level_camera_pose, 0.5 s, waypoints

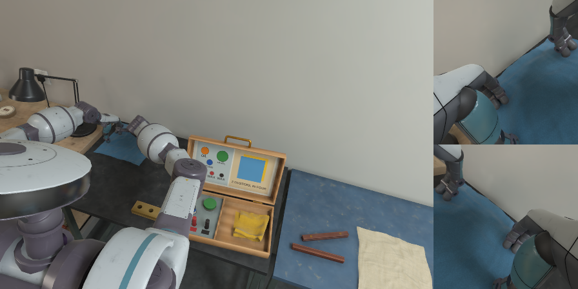R -281 1075 1157, 0 100 1, 17 -1 99, 62, tips 21 17 153, 30 99 155, 6 100 154. L -469 1075 1220, 0 100 1, -44 1 -90, 61, tips 21 -18 153, 30 -99 155, 5 -99 154. Base. Camera 1096, 5 67 74, 100 -8 0
R430769539500600501517499599062t500500500i500500500m500500500 L383769555500600501456501410061t500500500i500500500m500500500 B500500500

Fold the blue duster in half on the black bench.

R430770539500600500517500599048t500507500i500492500m500492500 L383770555500600501456501410038t501494500i500508500m500508500
